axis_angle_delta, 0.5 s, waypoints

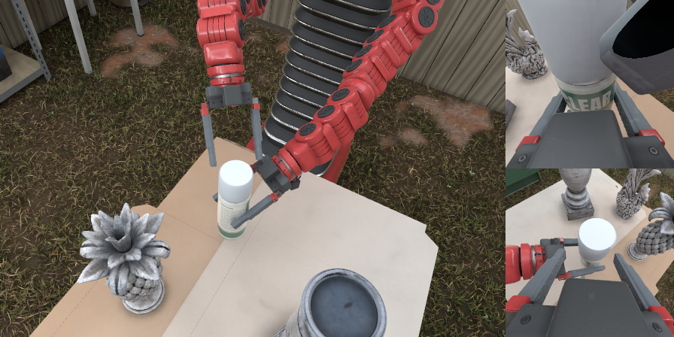R 782 54 979, 52 46 -72, 67 -74 1, 80. L 832 69 866, 80 -45 -40, -49 -87 0, 65. Camera 1201 259 1544, -57 -23 -79, -46 88 8

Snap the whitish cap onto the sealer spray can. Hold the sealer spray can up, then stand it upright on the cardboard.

right position: -3.5 -5.8 0.5; rotation: -0.11 0.82 0.56 0.8
left position: 2.7 -4.7 -4.6; rotation: 0.04 -0.03 1.00 10.6; gripper: 5.5
